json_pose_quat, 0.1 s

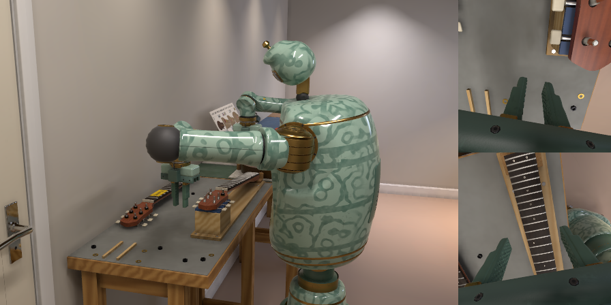R 339 -470 162, 0 0 -100, -100 1 0, 70. L 421 87 123, 0 -1 -100, -98 18 0, 23. Base. Camera -90 1447 606, 25 -94 -22, -97 -26 1
{"right": {"position": [0.339, -0.470, 0.162], "rotation": [0.001, 0.703, -0.712, -0.001], "gripper": 0.070}, "left": {"position": [0.421, 0.087, 0.123], "rotation": [0.001, 0.639, -0.769, 0.004], "gripper": 0.023}, "base": [0.000, 0.000, 0.000]}

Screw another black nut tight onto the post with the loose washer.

{"right": {"rotation": [0.002, 0.703, -0.712, 0.000]}, "left": {"position": [0.439, 0.133, 0.089], "rotation": [-0.003, 0.724, -0.690, 0.001]}}
